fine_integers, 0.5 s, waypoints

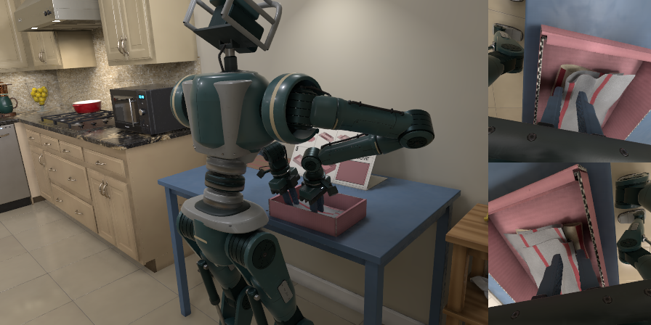R 256 -130 852, 28 13 -95, -96 3 -28, 22. L 254 -25 852, 28 -14 -95, 96 3 28, 22. Base. Camera -705 -838 1374, 65 71 -28, 73 -68 -7
25562,-12953,85222,-19943,20247,-1558,2208,25424,-2468,85249,19919,20217,1389,2186,0,0,0

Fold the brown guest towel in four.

25070,-13526,88833,-20768,20818,-116,2208,24982,-1797,88846,20711,20914,-35,2186,4,18,0
